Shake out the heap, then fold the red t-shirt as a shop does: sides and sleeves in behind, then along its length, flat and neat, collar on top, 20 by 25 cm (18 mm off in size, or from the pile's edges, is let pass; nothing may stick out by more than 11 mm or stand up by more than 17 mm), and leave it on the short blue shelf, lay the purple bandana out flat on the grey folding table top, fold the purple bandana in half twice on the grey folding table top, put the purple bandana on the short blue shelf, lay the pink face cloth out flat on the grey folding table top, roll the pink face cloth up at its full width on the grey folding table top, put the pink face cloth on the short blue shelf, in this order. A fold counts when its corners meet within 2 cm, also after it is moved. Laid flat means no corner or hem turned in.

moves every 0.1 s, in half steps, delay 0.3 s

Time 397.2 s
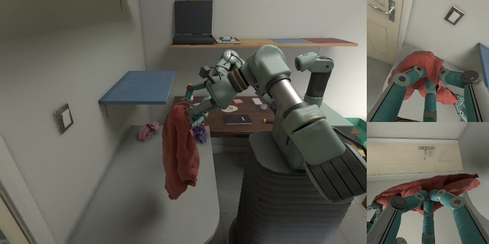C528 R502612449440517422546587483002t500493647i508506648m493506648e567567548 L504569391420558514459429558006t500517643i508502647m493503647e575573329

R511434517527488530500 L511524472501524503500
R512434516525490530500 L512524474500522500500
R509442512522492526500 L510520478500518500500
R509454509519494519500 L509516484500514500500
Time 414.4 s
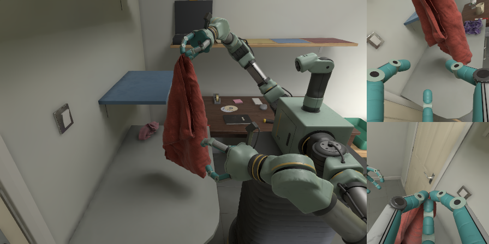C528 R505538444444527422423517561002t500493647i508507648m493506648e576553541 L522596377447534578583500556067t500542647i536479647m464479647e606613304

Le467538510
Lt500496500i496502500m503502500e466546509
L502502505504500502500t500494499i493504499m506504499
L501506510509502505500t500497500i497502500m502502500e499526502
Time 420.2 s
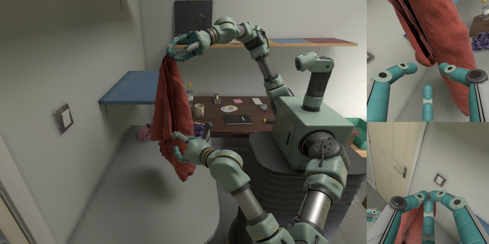C528 R492538444416526453456517588002t500493647i508507648m493506648e589537524 L497610415445517582583500556044t500530647i525485647m474485647e569640325

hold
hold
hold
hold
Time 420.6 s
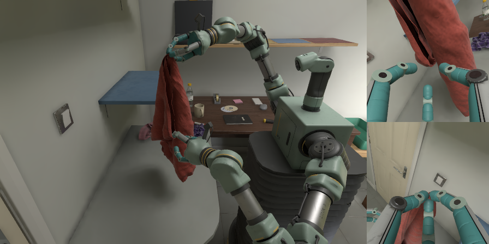C528 R492538444416526453456517588002t500493647i508507648m493506648e589537524 L497610415445517582583500556044t500530647i525485647m474485647e569640325

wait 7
L494502519498500499500
L484504534
L476508548
L475508550499498497500
L484504537
L494500519500498500500
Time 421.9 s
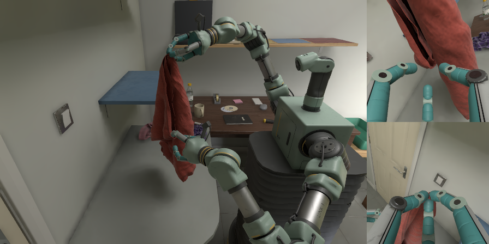C528 R492538444416526453456517588002t500493647i508507648m493506648e589537524 L496611418445517582583500556044t500530647i525485647m474485647e567640327

hold
hold
hold
hold
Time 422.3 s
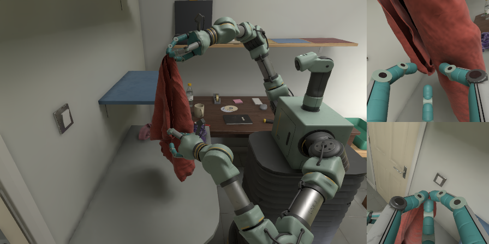C528 R492538445416526453456517588002t500493647i508507648m493506648e589537524 L492612424444518581582500557044t500530647i525485647m474485647e562641331

hold
L495500513
L489502521
L483504532
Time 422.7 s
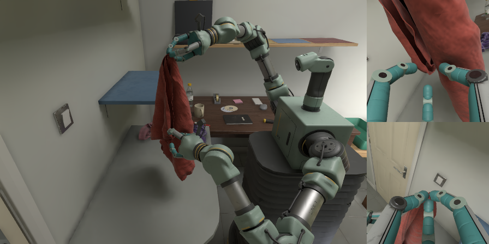C528 R492538444416526453456517588002t500493647i508507648m493506648e589536524 L493612424444518581582500557044t500530647i525485647m474485647e562641331

L483502532
L488500523
L495498513
hold
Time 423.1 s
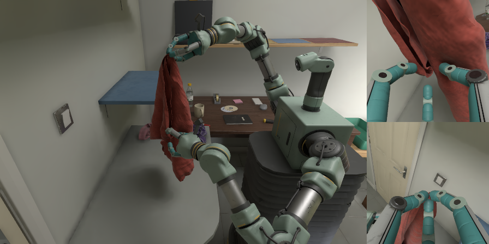C528 R492538444416526453456517588002t500493647i508507648m493506648e589537524 L491613426444518581582500557044t500530647i525485647m474485647e560642334

hold
L504498502
hold
hold
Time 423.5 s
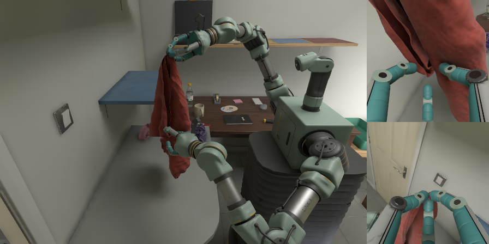C528 R492538444416526453456517588002t500493647i508507648m493506648e589536524 L489613429444518581582500557044t500530647i525485647m474485647e558642336

hold
hold
hold
hold
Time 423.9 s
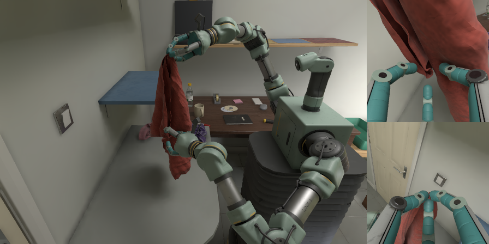C528 R492538444416526453456517588002t500493647i508507648m493506648e589536524 L489613429444518581582500557044t500530647i525485647m474485647e558642336

hold
hold
hold
hold
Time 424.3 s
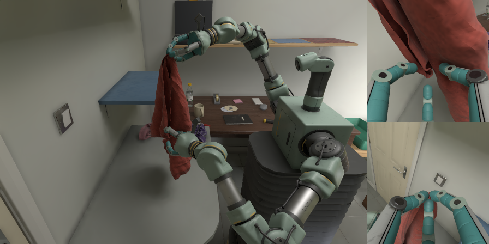C528 R492538444416526453456517588002t500493647i508507648m493506648e589536524 L489613429444518581582500557044t500530647i525485647m474485647e558642336

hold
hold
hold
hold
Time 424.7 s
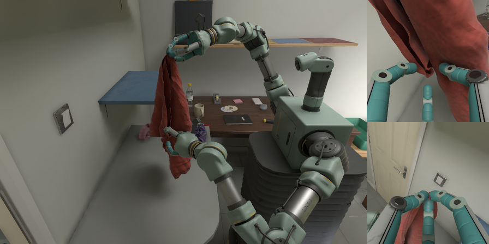C528 R492538444416526453456517588002t500493647i508507648m493506648e589536524 L489613429444518581582500557044t500530647i525485647m474485647e558642336

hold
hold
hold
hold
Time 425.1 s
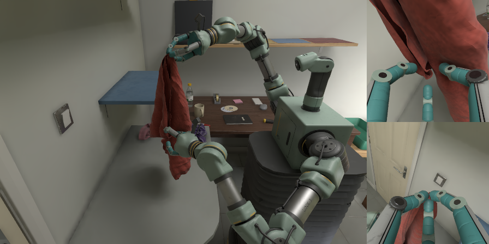C528 R492538444416526453456517588002t500493647i508507648m493506648e589536524 L489613429444518581582500557044t500530647i525485647m474485647e558642336

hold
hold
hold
L504496502500504500500t500498500i498501500m502501500
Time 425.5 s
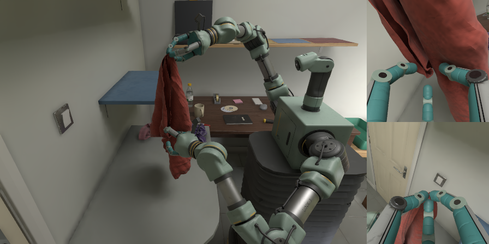C528 R492538444416526453456517588002t500493647i508507648m493506648e589536524 L489613429444518581582500557044t500530647i525485647m474485647e558642336

L502496501500510500500t500496498i495503498m505503498
L501496498500518500500t500488496i486508494m515509494
L499498497500522500500t500482493i479512489m522513489
L501498498500526500500i482510491
L501498498502526501500t500493498i492505497m508505497
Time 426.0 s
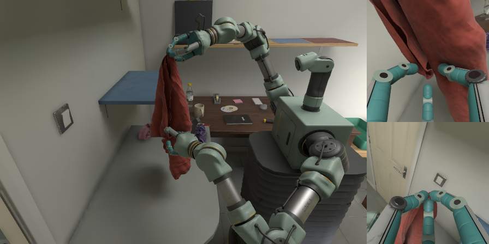C528 R492538444416526453456517588002t500493647i508507648m493506648e589536524 L489613429447518583584500554037t500527646i522487646m477487646e558642336

L501496498502526501500t500501502i501499503m498499503
L501496498500526500500t500504504i505497505m495496505
L501496498500528500500i505496504m495496504
L501496498500528500500t500502502i504497503m496497503
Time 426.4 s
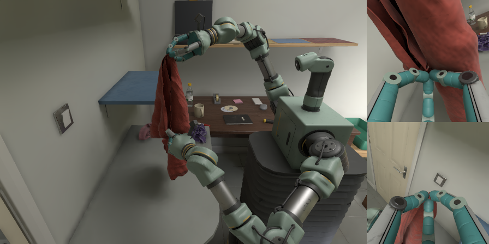C528 R492538444416526453456517588002t500493647i508507648m493506648e589536524 L489613428458518589590500543000t500511640i506497638m494497638e557642337

L501498498500528500500t500501502i502498503m498499503
L501498498499526502500i502499502m498499502
L501498498499522502500t500501501i502499502
L502496501501518503500m499499501
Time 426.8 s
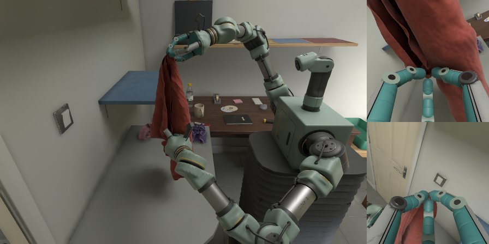C528 R492538444416526453456517588002t500493647i508507648m493506648e589536524 L489613428474517595596499526012t500516645i511493643m488493644e555641339

L504496502500510500500
Lm499499501
hold
hold
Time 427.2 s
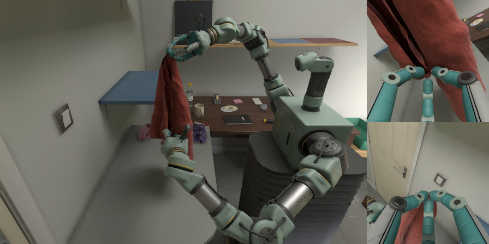C528 R492538444416526453456517588002t500493647i508507648m493506648e589536524 L489613427485517597599500515015t500517646i513492646m487493645e552640343

hold
hold
Lm499500500
hold
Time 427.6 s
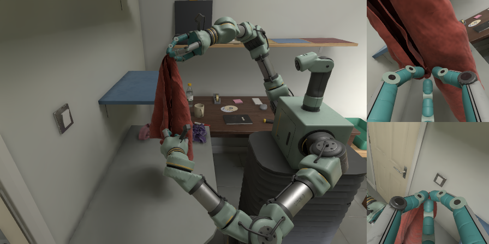C528 R492538444416526453456517588002t500493647i508507648m493506648e589536524 L489613427487517598599500513016t500517646i513492646m486492646e551639343

hold
hold
hold
hold
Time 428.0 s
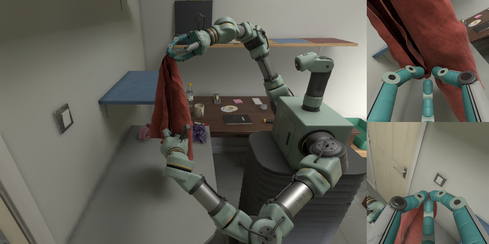C528 R492538444416526453456517588002t500493647i508507648m493506648e589536524 L489613427487517598599500513017t500517646i513492646m486492646e551639343

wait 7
Lt500501500i501499500
Lt500505501i505497501m496498501
Lt500510501i510495501m491495501
Lt500512500i511494500m489494500
Li508495500m492495500
Lt500504500
hold
hold
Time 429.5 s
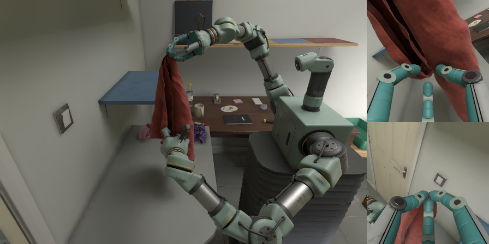C528 R492538444416526453456517588002t500493647i508507648m493506648e589536524 L489613427487517598599500513034t500526647i522488647m478488647e551639343

hold
hold
L503498504
L500500509
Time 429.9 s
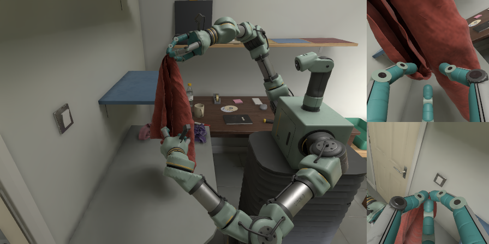C528 R492538444416526453456517588002t500493647i508507648m493506648e589536524 L489613427487517598599500513044t500530647i526485646m474485647e551639343

L499500515
L497502521
L496500523
L497502521
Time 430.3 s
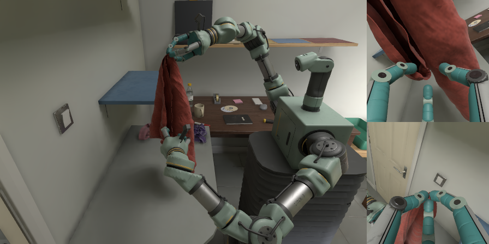C528 R492538444416526453456517588002t500493647i508507648m493506648e589536524 L489613427487517598599500513044t500530647i526485646m474485647e551639343

L498500517
L500500512
hold
hold
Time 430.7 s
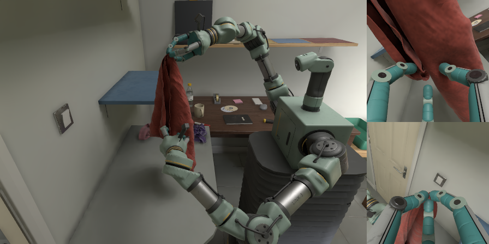C528 R492538444416526453456517588002t500493647i508507648m493506648e589536524 L488614431487517598599500513044t500530647i526485646m474485647e550639345

hold
hold
L497498501t500495500i496503500m505503500
L493498501
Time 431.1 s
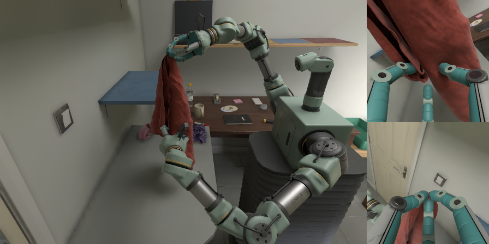C528 R492538444416526453456517588002t500493647i508507648m493506648e589536524 L488614432487517598599500513044t500530647i526485646m474485647e549640346

L493498501t500495500i496503500m505503500
Lt500495500i496502500m505503500
Lt500495500i496502500m505503500
Lt500495500i496502500m505503500
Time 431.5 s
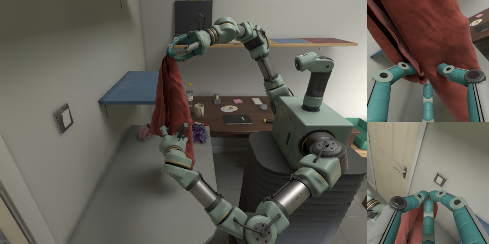C528 R492538444416526453456517588002t500493647i508507648m493506648e589536524 L487615432487517598599500513037t500526647i523487647m477487647e549640346

Lt500495500i496502500m505503500
Lt500495500i496503500m505503500
Lt500495500i496503500m505503500
Lt500495500i495503500m505503500
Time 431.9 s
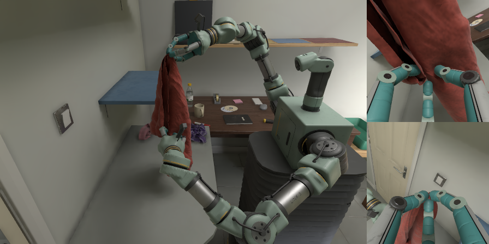C528 R492538444416526453456517588002t500493647i508507648m493506648e589536524 L487615432487517598599500513025t500520647i519489647m483490647e549639347

Lt500495500i495502500m506503500
Lt500495500i495503500m506503500
Lt500495500i495503500m506503499
Lt500494500i495503500m506504499
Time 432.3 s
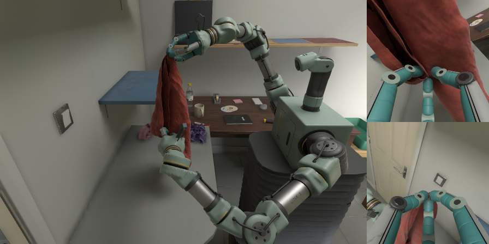C528 R492538444416526453456517588002t500493647i508507648m493506648e589536524 L487615432487517598599500513014t500514647i515492647m488493647e549639347

Lt500494500i494503499m506504499
Lt500494500i492503499m507504499
Lt500493499i491504498
Lt500491495i488506493m512506493
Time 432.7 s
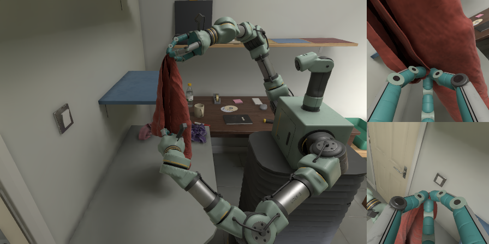C528 R492538444416526453456517588002t500493647i508507648m493506648e589536524 L487615432487517598599500513003t500508647i511495648m493496648e549639347

Lt500481489i475514484m525513483
Lt500473482i465519472m534519471
Lt500471481i463520470m535520468
hold
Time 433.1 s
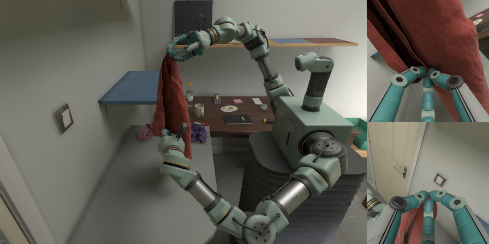C528 R492538444416526453456517588002t500493647i508507648m493506648e589536524 L487615432487517598599500513001t500506649i511495650m494497650e549639347

hold
hold
hold
hold
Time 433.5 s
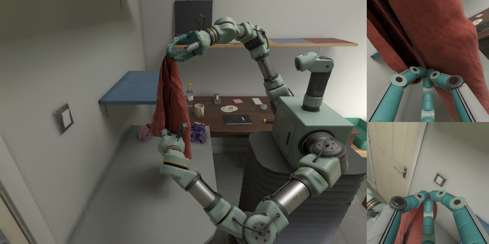C528 R492538444416526453456517588002t500493647i508507648m493506648e589536524 L487615432487517598599500513000t500505648i510494649m494497649e549639347

hold
hold
hold
hold
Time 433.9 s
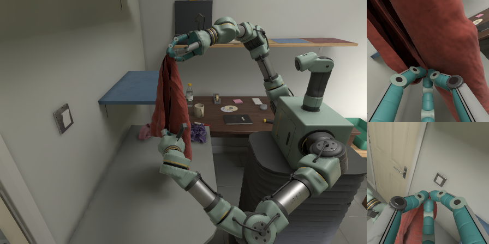C528 R492538444416526453456517588002t500493647i508507648m493506648e589536524 L487615432487517598599500513000t500505648i510494649m494497649e549639347

hold
hold
hold
hold
